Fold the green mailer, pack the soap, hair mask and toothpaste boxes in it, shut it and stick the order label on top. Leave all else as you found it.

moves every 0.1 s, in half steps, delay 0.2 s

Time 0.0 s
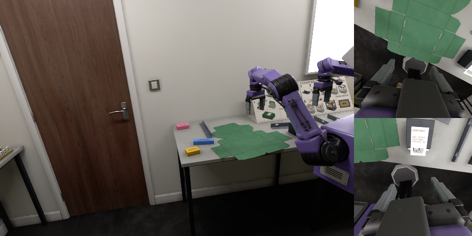C521 R702607541500600500591500541094e780576522 L606610541500600500591500541094e603555457

hold
R500496500 L500496500
R500488500e500488500 L500488500e500488500
R500476500e500476500 L500476500e500476500
R500462500e500462500 L500462500e500460500
R499452498e500452500 L499452498e500454500
R500440500e498444497 L500440500e502448499
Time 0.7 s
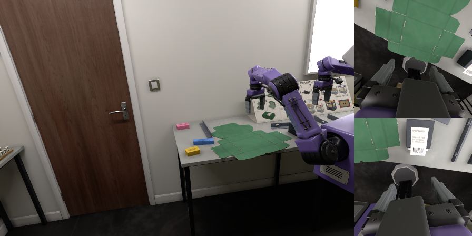C521 R702605541500600500591500541094e780575522 L606608541500600500591500541094e603553457

R500440500e498444497 L500440500e502448499
R500444500e499448498 L500444500e502448499
R502448499e500450500 L500448500e500450500
R500450500e500450500 L500448500e500450500
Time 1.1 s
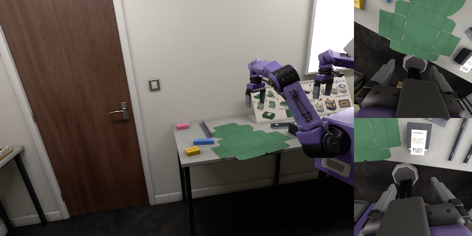C521 R702594541500600500591500541094e780563522 L606597541500600500591500541094e604542457

R500448500e500450500 L500448500e500450500
R500452500e500450500 L500452500e500450500
R500450500e500450500 L500450500e500450500
R500450500e500450500 L500450500e500450500
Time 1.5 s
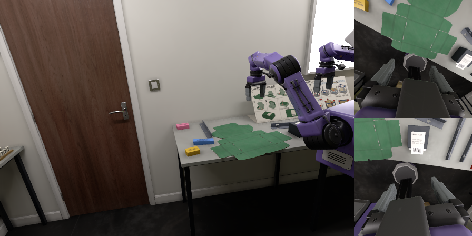C521 R702585541500600500591500541094e780554522 L606588541500600500591500541094e604533457

R500448500e500450500 L500448500e500450500
R499448498e500450500 L500450500e500450500
R499450498e500450500 L502450499e500450500
R500452500e500452500 L502452499e500450500
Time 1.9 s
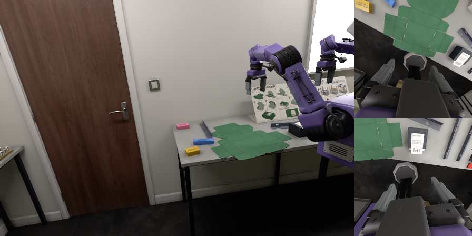C521 R702576541500600500591500541094e780545522 L606579541500600500591500541094e604525457

R500454500e500452500 L500454500e499450498
R500452500e501452502 L500452500e500450500
R500450500e500450500 L499450498e500450500
R500454500e503452501 L499454498e499450498
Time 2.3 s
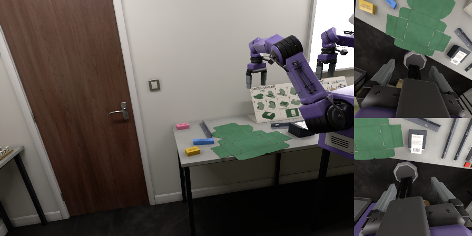C521 R702567541500600500591500541094e780536522 L607570541500600500591500541094e604516457

R502462499e504456502 L499462498e497450499
R502476499e504470502 L500476500e497464499
R500488500 L500488500
hold
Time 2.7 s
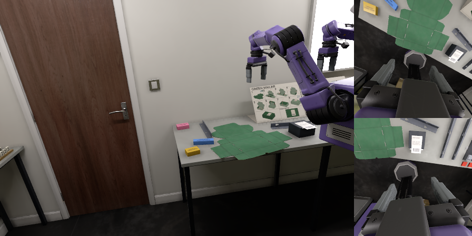C521 R702560541500600500591500541094e781529522 L606562540500600500591500541094e603507457

hold
hold
hold
hold
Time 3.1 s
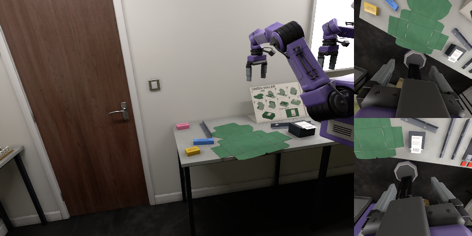C521 R702559541500600500591500541094e780528522 L606562541500600500591500541094e603507457

B506500503
B520500511
B536501520
B547501526
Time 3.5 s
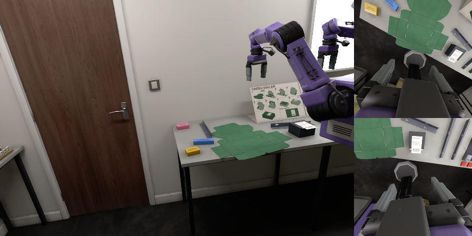C521 R701558542499600501591500542094e778528526 L605561541500600500591500542094e602507459

B549501527
B544501523
R501498494 B531501517
R509494484 B514500507
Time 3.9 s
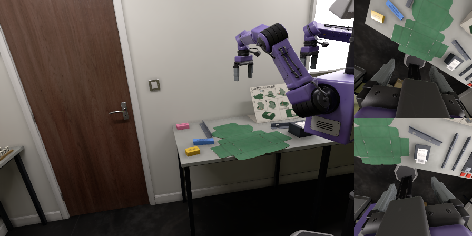C521 R685559561500600500588500548094e767528544 L589562553501600499588500547094e594507467

hold
hold
hold
hold
